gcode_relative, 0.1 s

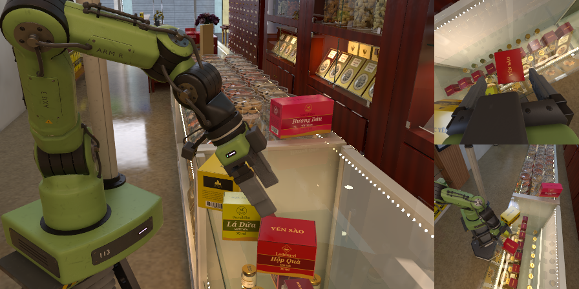R 431 127 137, 49 25 -84, 45 -89 0, 94. Camera 721 -406 463, -56 74 -36, 80 60 0

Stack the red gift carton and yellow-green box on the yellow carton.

G91 G1 X-0.1 Y-1.5 Z-3.5 A0.0 B0.3 C-0.2 S94.0
